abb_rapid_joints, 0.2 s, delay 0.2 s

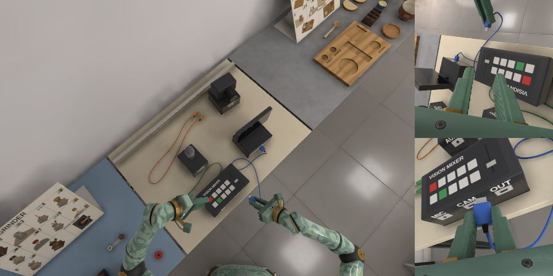R joints 73 28 -59 110 -143 75 16, 558 16 969, 43 65 -63, 64 -71 -30, 20. L joints 82 56 -34 101 -104 103 -130, 529 232 1130, 28 -71 -65, -48 48 -73, 26. Torso joints 245. Base. Camera 441 175 2129, 33 5 -94, 4 -100 -4
T_ROB_R: MoveAbsJ [73.3,27.6,-59.0,109.6,-143.3,74.8,16.5], vmax, fine, tool0;
T_ROB_R: g_MoveTo 19.8;
T_ROB_L: MoveAbsJ [81.9,56.1,-33.8,101.1,-104.0,103.3,-129.6], vmax, fine, tool0;
T_ROB_L: g_MoveTo 25.8;
Set_torso [244.6];
Set_base [0.0,0.0,0.0];

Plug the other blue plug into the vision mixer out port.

T_ROB_R: MoveAbsJ [70.4,25.1,-67.3,103.2,-154.2,67.1,10.2], vmax, fine, tool0;
T_ROB_R: g_MoveTo 0.0;
Set_base [-0.1,0.0,0.0];
